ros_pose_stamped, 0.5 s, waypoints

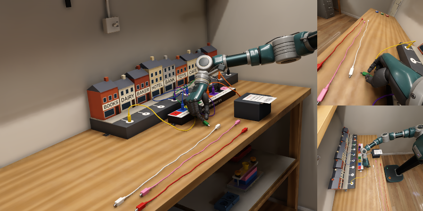R 588 31 31, -33 5 -94, 15 99 0, 0, tips 16 36 123, 16 59 123, 6 43 73, -10 40 65, -21 39 59. Base. Camera -160 1148 550, 62 -71 -32, -77 -64 -8
pose: {position: {x: 0.5882, y: 0.0305, z: 0.0308}, orientation: {x: -0.076, y: -0.983, z: -0.014, w: 0.167}}
gripper: {position: 0.0000}
thumb: {thumb_x: 0.0156, thumb_y: 0.0360, thumb_z: 0.1225}
index: {index_x: 0.0161, index_y: 0.0585, index_z: 0.1234}
middle: {middle_x: 0.0063, middle_y: 0.0432, middle_z: 0.0732}
ring: {ring_x: -0.0100, ring_y: 0.0403, ring_z: 0.0651}
little: {little_x: -0.0211, little_y: 0.0393, little_z: 0.0589}
base: {forward: 0.0000, left: 0.0000, turn_left: 0.000}

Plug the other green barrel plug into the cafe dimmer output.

pose: {position: {x: 0.5864, y: 0.0307, z: 0.0173}, orientation: {x: -0.072, y: -0.984, z: -0.013, w: 0.164}}
gripper: {position: 0.0070}
thumb: {thumb_x: 0.0146, thumb_y: 0.0333, thumb_z: 0.1247}
index: {index_x: 0.0152, index_y: 0.0609, index_z: 0.1256}
middle: {middle_x: 0.0063, middle_y: 0.0435, middle_z: 0.0740}
ring: {ring_x: -0.0097, ring_y: 0.0404, ring_z: 0.0659}
little: {little_x: -0.0213, little_y: 0.0393, little_z: 0.0598}
base: {forward: 0.0000, left: 0.0000, turn_left: -0.001}
